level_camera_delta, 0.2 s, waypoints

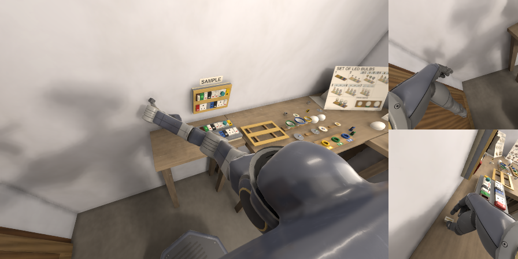R -126 542 583, -16 94 32, 89 0 46, 9, tips 15 29 125, 16 63 126, 6 44 75, -10 40 66, -21 39 60. L -467 272 29, 0 100 0, 57 0 -82, 96, tips 15 12 123, 21 -106 124, 4 -106 125, -13 -107 122, -28 -104 102. Base. Head -35 45. Camera 586, 0 70 71, 100 0 0

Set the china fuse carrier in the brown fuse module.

R502505501500500500499t500500500i500500500m500501500r500500500l500499500 B500500500
